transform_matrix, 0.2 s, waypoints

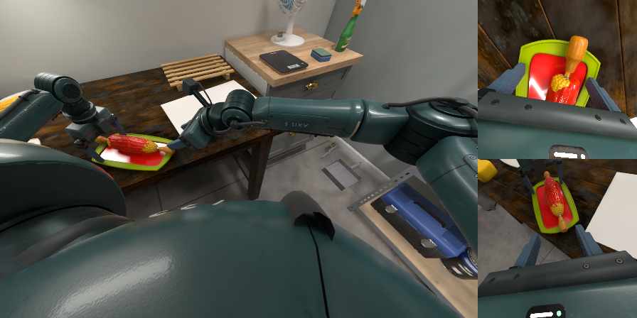R 342 276 128, -3 82 -57, 100 3 0, 64. L 306 557 28, -1 5 -100, 99 13 0, 110. Camera 98 22 442, 57 19 -80, 32 -95 0
right matrix: -0.013 1.000 -0.027 0.342 0.574 0.030 0.818 0.276 0.819 -0.005 -0.574 0.128; gripper: 0.064
left matrix: -0.134 0.991 -0.010 0.306 0.989 0.134 0.053 0.557 0.054 -0.002 -0.999 0.028; gripper: 0.110

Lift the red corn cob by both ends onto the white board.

right matrix: -0.013 1.000 -0.028 0.342 0.575 0.030 0.818 0.277 0.818 -0.006 -0.575 0.127
left matrix: -0.091 0.996 0.003 0.313 0.995 0.091 0.048 0.537 0.048 0.008 -0.999 0.020
